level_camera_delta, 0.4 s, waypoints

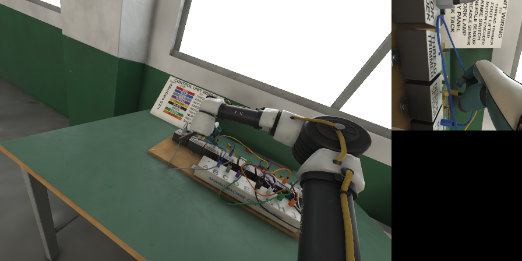R 200 276 553, 75 63 21, -15 -15 98, 2, tips 16 35 125, 16 59 126, 7 45 64, -10 43 57, -22 42 52. Base. Head -52 10. Camera 373, 14 41 90, 94 -33 0

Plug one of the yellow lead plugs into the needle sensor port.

R501504499500500500498t500509498i501492498m500500500r500500500l500500500 B500500500
